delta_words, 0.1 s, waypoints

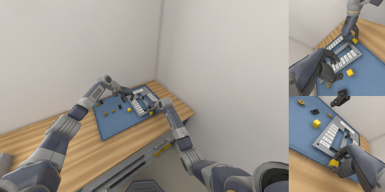R 61 636 484, 0 100 0, -46 0 89, 17, tips 15 32 124, 24 63 125, 6 64 124, -10 40 64, -21 39 57. L -127 534 521, 1 100 0, -89 0 -46, 35, tips 15 -22 125, 24 -72 126, 6 -72 125, -10 -40 66, -21 -39 60. Base. Head -3 43. Camera 673, 0 68 73, 100 0 0

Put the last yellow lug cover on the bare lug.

R up 70 close 15t505538480i497478491m499482491r500500496l501501496 L left 1 near 1 ccw 1 close 1t500500500i499500500m500500499r500500500l500500500 B500499499
